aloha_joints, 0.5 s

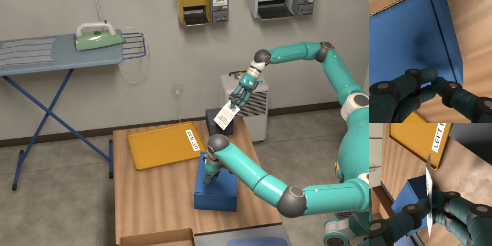R joints 130 98 -86 103 -57 53 -21, 592 -247 993, 45 55 -71, -46 -54 -71, 0, tips 0 -7 145, 12 5 146, -12 6 146. L joints 130 66 -80 77 -68 81 112, 635 159 955, 15 -30 -94, 34 91 -23, 0, tips 0 9 144, 12 0 145, -12 0 145. Torso joints 326. Base. Camera 449 1422 2197, 17 -77 -61, -98 -18 -4
[2.271, 1.151, -1.401, 1.349, -1.188, 1.406, 1.957, 0.00, 0.000, 0.009, 0.144, 0.012, 0.000, 0.145, -0.012, 0.000, 0.145, 2.266, 1.705, -1.493, 1.794, -1.004, 0.917, -0.363, 0.00, 0.000, -0.007, 0.145, 0.012, 0.005, 0.146, -0.012, 0.006, 0.146, 0.326, 0.000, 0.000, 0.000]

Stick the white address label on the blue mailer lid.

[2.270, 1.151, -1.401, 1.348, -1.188, 1.406, 1.957, 0.00, 0.000, 0.003, 0.141, 0.012, 0.005, 0.143, -0.012, 0.005, 0.143, 2.232, 1.289, -1.420, 1.503, -0.803, 1.048, -0.736, 0.00, 0.000, 0.004, 0.140, 0.012, -0.004, 0.142, -0.012, -0.001, 0.143, 0.326, 0.000, 0.000, 0.000]
